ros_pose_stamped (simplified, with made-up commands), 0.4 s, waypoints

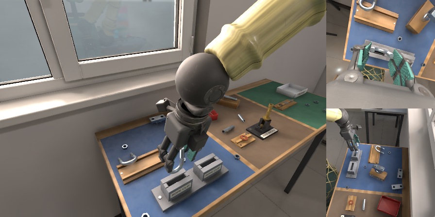R 516 82 138, 24 4 -97, 16 -99 0, 57. Camera 238 228 465, 80 -31 -51, -36 -93 -1
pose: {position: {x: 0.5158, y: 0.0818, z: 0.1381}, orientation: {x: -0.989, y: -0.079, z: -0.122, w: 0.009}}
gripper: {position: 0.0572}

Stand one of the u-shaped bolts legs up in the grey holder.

pose: {position: {x: 0.5005, y: 0.0806, z: 0.1348}, orientation: {x: -0.990, y: -0.079, z: -0.119, w: 0.008}}
gripper: {position: 0.0557}
